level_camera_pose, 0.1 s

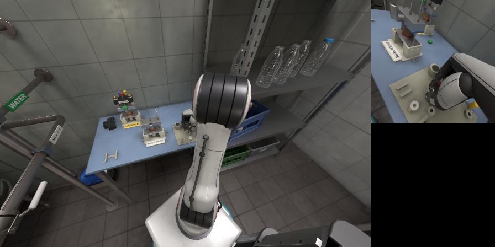R 11 623 575, -14 98 -15, -74 0 67, 3, tips 21 49 176, 22 84 178, 9 62 97, -14 57 85, -30 57 77. Base. Camera 1461, 0 70 71, 100 0 0
R503656394486598485426500567003t500500500i500500500m500500500r500500500l500500500 B500500500

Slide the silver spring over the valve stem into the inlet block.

R503656394486598485426500567000t502510497i502490497m500500496r500501496l500501498
